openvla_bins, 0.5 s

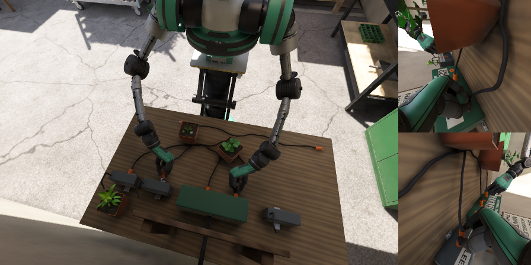R -159 184 808, -18 96 20, 98 16 9, 3, tips 16 34 124, 15 60 126, 7 45 62, -10 43 56, -22 42 51. L 156 247 765, -9 98 15, 97 12 -23, 0, tips 17 -36 125, 26 -52 126, 7 -45 62, -10 -43 56, -22 -42 51. Base. Camera 837, -3 -50 -86

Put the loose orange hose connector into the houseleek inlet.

123 136 129 128 128 128 0 128 128 128 128 128 128 128 128 128 128 128 128 128 128 128 128 128 128 128 128 128 0 128 128 128 128 128 128 128 128 128 128 128 128 128 128 128 128 128 128
